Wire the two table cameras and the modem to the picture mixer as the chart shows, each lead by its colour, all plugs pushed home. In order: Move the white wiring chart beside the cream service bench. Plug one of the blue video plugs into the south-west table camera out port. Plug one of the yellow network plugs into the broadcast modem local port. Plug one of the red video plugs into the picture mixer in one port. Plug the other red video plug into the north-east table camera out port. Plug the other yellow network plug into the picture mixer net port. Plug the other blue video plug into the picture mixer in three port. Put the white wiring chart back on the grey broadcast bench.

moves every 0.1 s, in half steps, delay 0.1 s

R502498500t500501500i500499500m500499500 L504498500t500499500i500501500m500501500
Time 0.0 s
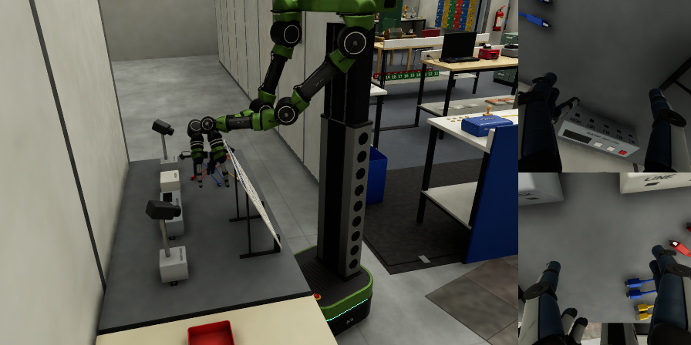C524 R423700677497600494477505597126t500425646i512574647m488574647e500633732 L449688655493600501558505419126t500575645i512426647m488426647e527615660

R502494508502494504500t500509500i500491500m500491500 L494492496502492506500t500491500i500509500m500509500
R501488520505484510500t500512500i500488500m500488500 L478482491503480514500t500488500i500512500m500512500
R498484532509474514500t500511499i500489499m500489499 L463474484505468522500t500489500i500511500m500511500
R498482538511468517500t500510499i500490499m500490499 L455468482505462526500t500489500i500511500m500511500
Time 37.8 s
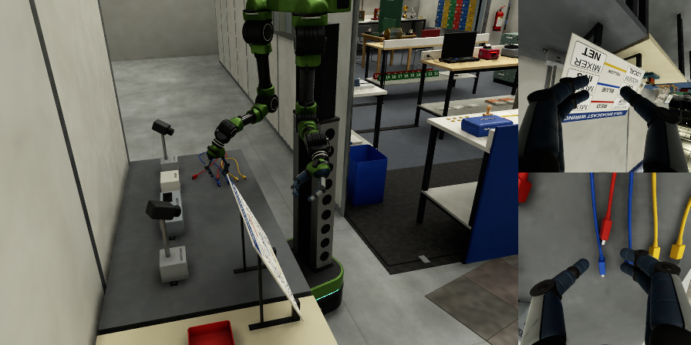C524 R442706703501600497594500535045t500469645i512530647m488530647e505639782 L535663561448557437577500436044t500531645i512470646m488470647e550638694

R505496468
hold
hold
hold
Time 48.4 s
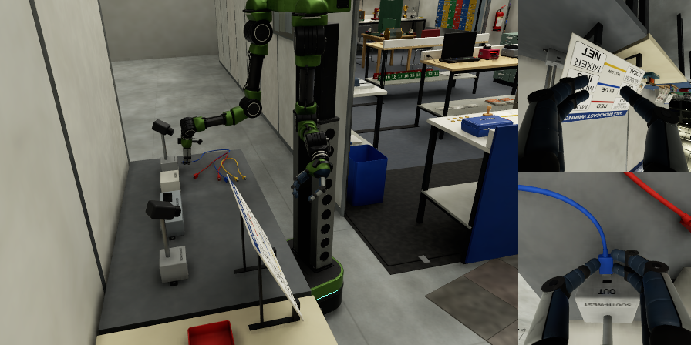C524 R393708752488599501527504404015t500485644i512517646m488517647e483639765 L535663561447557437577500436044t500531645i512470646m488470647e550638694

R488500498
R490498498t500522490m500477489
R492498498
R492498498
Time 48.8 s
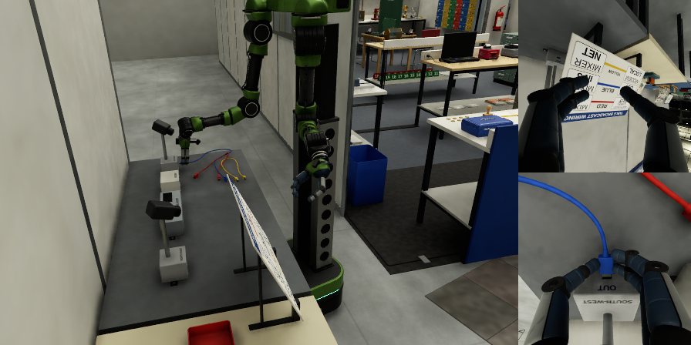C524 R391708751488599500527503404015t500485644i512517646m488517646e482638765 L535663561448557437577500436044t500531645i512470646m488470647e550638694

R492500498
R492498498
R492498498
hold
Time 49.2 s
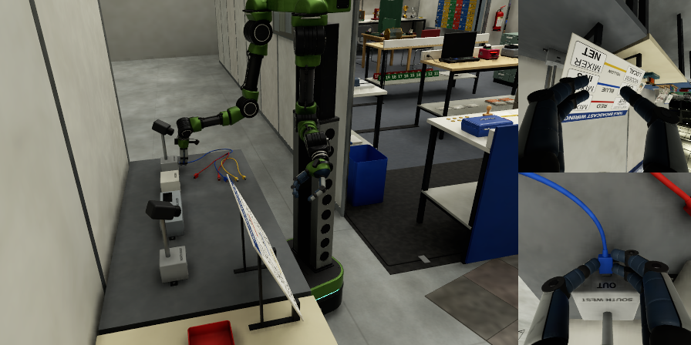C524 R390708751489599500527503404015t500485644i512517646m488516646e480638764 L535663561447557437577500436044t500531645i512470646m488470647e550638694

R494498500
hold
hold
hold
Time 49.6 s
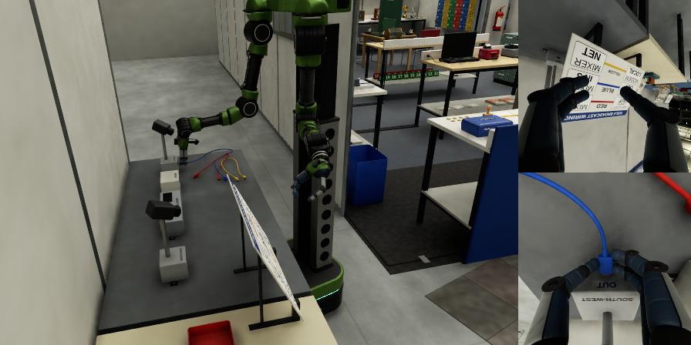C524 R389708751489599500527503404015t500485644i512517646m488517646e480638764 L535663561447557437577500436044t500531645i512470646m488470647e550638693

R490496498
R484496496
R480496496
R478496497
R478496497
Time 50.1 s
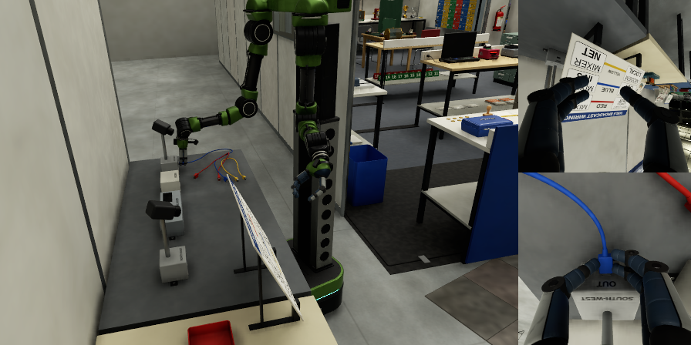C524 R389708751489599500527503404015t500485644i512517646m488517646e478637764 L535663561447557437577500436044t500531645i512470646m488470647e550638693

R478498497
hold
R488498498
R494498500
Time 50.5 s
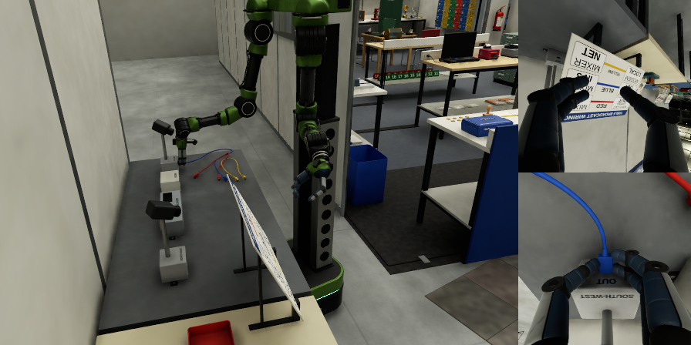C524 R388708751489599500527503404015t500485644i512517646m488516646e477637763 L535663561447557437577500436044t500531645i512470646m488470647e550638693

R498498502
R506498502
R510498504
R512498504
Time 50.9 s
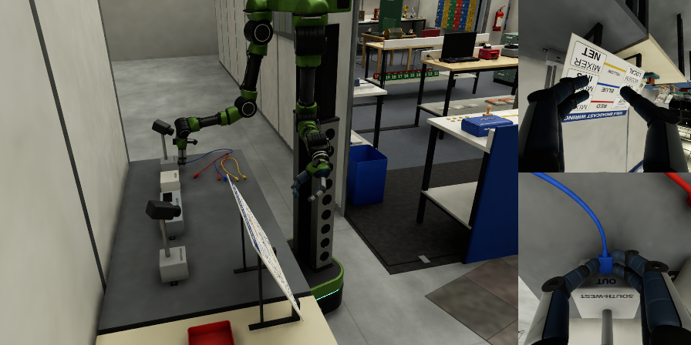C524 R388708751489599500527503404015t500485644i512517646m488516646e479638764 L535663561448557437577500436044t500531645i512470646m488470647e550638694

hold
hold
hold
R508498502t500517493i500482493m500483493
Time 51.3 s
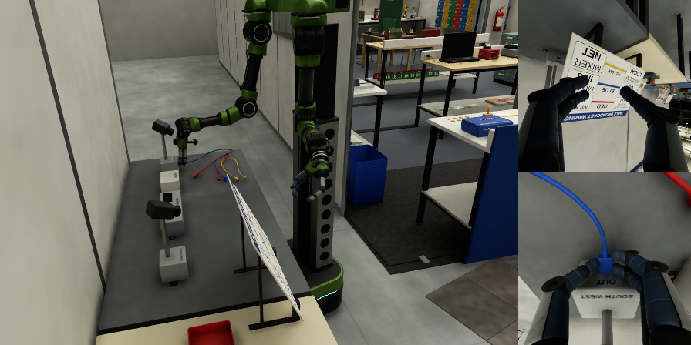C524 R388708751488599500527503404015t500485644i512517646m488516646e480638764 L535663561448557437577500436044t500531645i512470646m488470647e550638694

R506498502t500506498i500494498m500494498
Rt500499500i500501500m500501500
R504498502t500498500i500502500m500502500
Rt500497500i500503500m500503500
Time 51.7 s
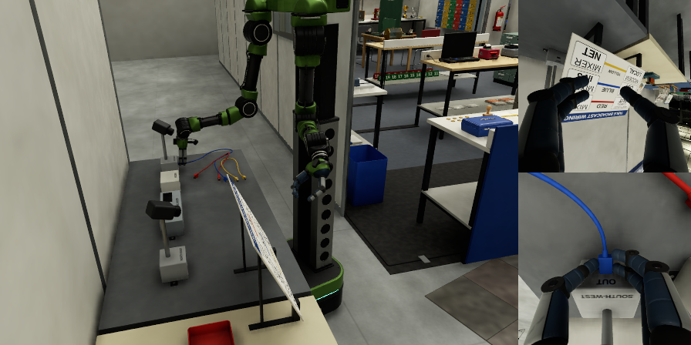C524 R388708751488599500527503404019t500483645i512519647m488519647e480638764 L535663561448557437577500436044t500531645i512470646m488470647e550638694

R500496502i500503500m500503500
R500490500
R502484500t500498500
R506476502500500502500t500497501
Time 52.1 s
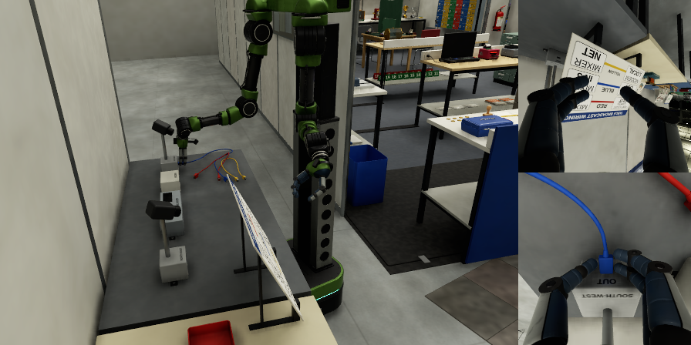C524 R388707751488599500527503404024t500480645i512521647m488521647e480638764 L535663561447557437577500436044t500531645i512470646m488470647e550638694

R512468504498500504500
R522460507496500510500t500498501
R534456509494500518500
R548454511495500528500t500499500
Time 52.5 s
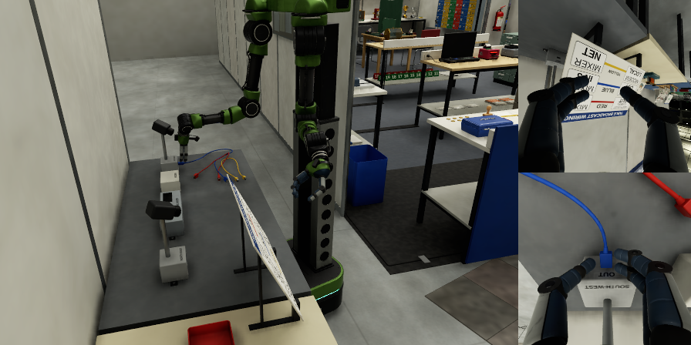C524 R391701751483599498527503404027t500478646i512522647m488521647e486639766 L535663561448557437577500436044t500531645i512470646m488470647e550638694

R558452513493500536500
R562450515491500542500
R562450517489500542500
R546462513493500530500
